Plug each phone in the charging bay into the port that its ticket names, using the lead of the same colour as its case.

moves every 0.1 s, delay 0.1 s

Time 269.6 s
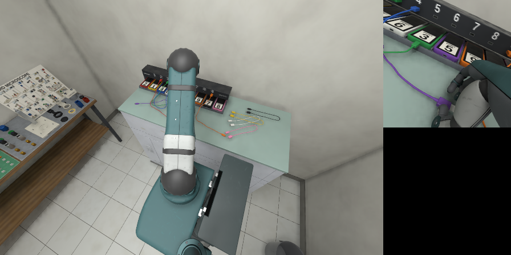C555 R490695417470594515545500589015t517526606i517568607m506543574e494563353 E434555

R500505500
Ri500495500
Rt500502501
Rt499502501
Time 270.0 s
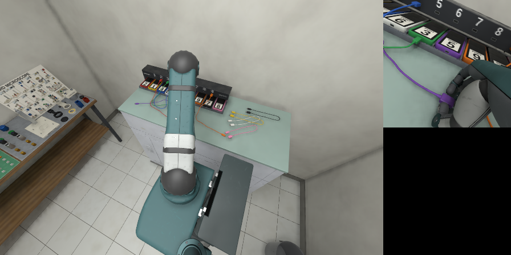C555 R490696417470594515545500589009t518529606i518563607m506543574e494564354 E434555

Ri500500501
Rt499501499i500497499m500501499
Rt500505498i501493497m500500497
R500502500499498499500t500507497i502491496
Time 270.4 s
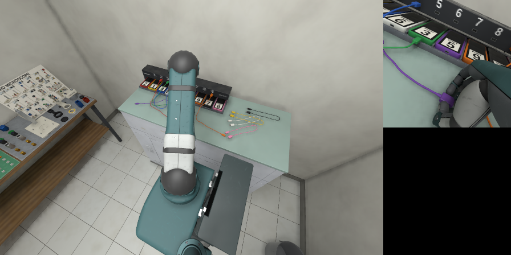C555 R490696417470594515545500589007t518531606i518562607m506543573e494564354 E434555

R499501500497490492500t500505499i501494498m500500497
R499500501495481485500t500504499i501495499m501500497
R499500501494476481500t499502499i500496499m501500497
R499500501495473480500t499501500i500498500m500500497
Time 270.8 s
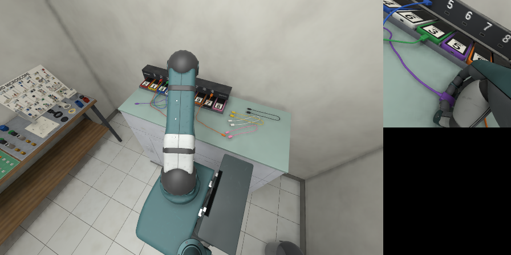C555 R490696417482598506528499596004t519533605i519560607m506543569e493563353 E434555

R499500500497472480500t499499500i500499500m500500497
R498501500500472480500m500501498
R498501500502472480500m500501501
R498501500504473480500t499499500m500500503
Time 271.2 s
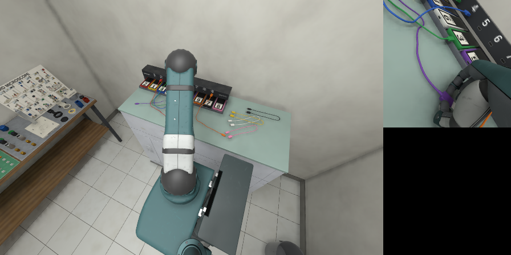C555 R491696417511599502488499599005t518532606i518560607m507544566e491563353 E434555

R498501500505474480500i500500501m500500503
R499501499507476481500m500500503
R499501499509479482500i500501501m500500503
R499502499510481482500
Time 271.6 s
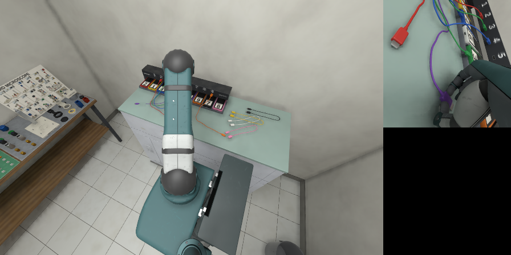C555 R491696418535592519453499588006t517530606i518560607m507544570e490563353 E434555

R499502499511483483500
R499502498512485484500t501500500m500500501
R500502498513487484500t501501500
R500502499513489486500
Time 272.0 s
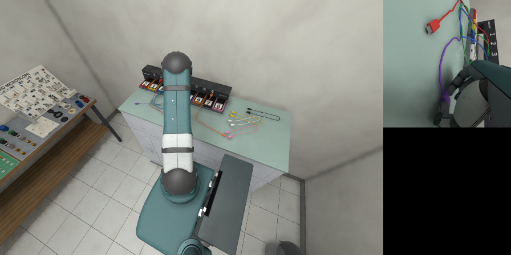C555 R491695418548576544433500574006t518531606i518560607m507543571e488567356 E434555

R500502499509493491500i500499500m500500499
hold
hold
hold
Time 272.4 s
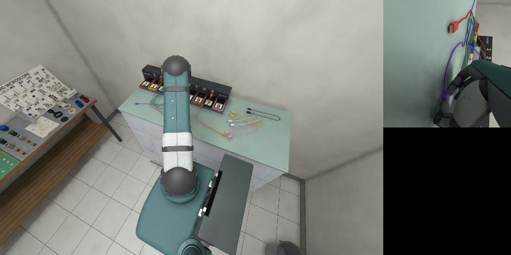C555 R491695418551565555427500568006t518532606i518561607m507543571e488570358 E434555

R500500500m500500501
hold
hold
hold
R500500500
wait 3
Ri500499500
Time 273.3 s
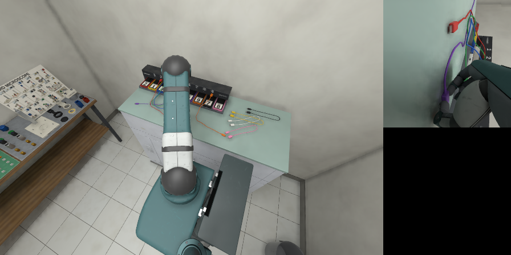C555 R491694418551566555427500568006t518531606i518561608m507543572e488570358 E434555

Ri500499500
Rt500499500i500501500
Rt500498501i500502500
Rt500498500
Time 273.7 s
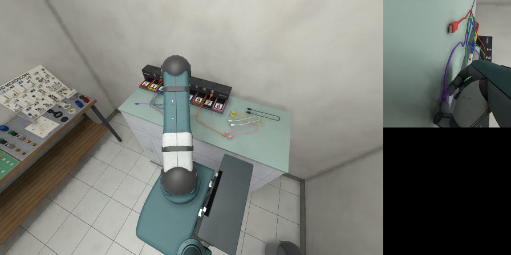C555 R491694418551566555427500568007t518531606i518561608m507543572e488570358 E434555

hold
hold
R499502499502500501500
R499502497504501502500t500504501i500495500m500500503
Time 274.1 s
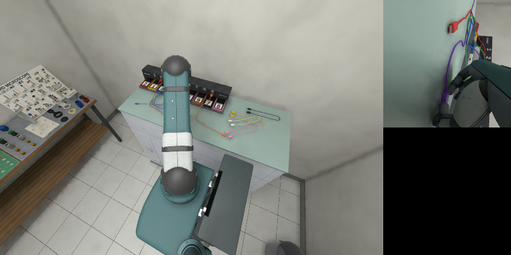C555 R491694418551565556427499568009t518529606i518563608m507543572e488570358 E434555

R499502497
Ri500500499
Rt502507497i501493496m500500499
Rt503515492i503486492m500500497
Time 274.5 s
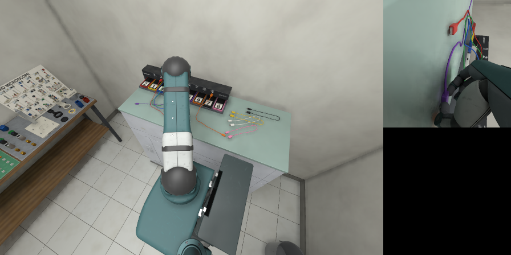C555 R491695418551565557427496569006t516532607i518561608m507543574e487571359 E434555

Rt504519489i504482489
R500501500m500500497
R500497500498499499500t504521488i503481489m500500497
R500491501496499498500m500500497
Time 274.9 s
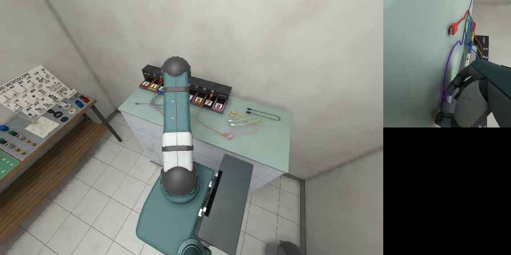C555 R491695417551565557427496569004t516533607i518559607m507543571e488570358 E434555

R500484501t503519488i503483490m500500497
R499479500t502515491i502487493m500500497
R499479500t502511493i501491495m500500497
R500482500t502510494i502492496m500500497
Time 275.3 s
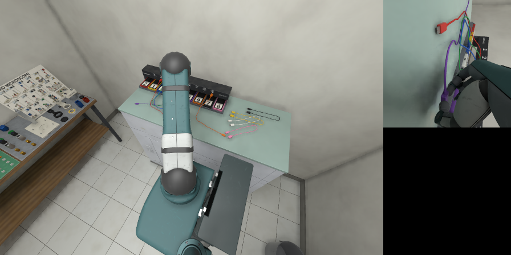C555 R491688418551566556427500568004t517532607i518559608m507544567e488563353 E434555

R501489500m500500497
Rt501510494m500501498
hold
hold
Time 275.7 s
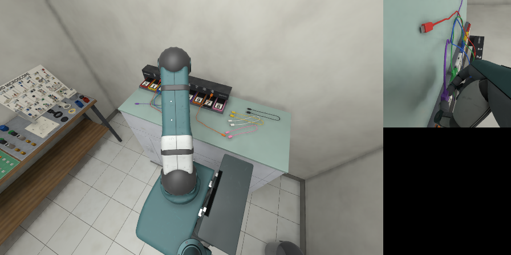C555 R491684418551566555427500568004t518532607i519559608m507544563e488560351 E434555

R506489496504499497500
R513477490507499494500
R520467485510499491500
R524460484513499488500t501512493i501490495
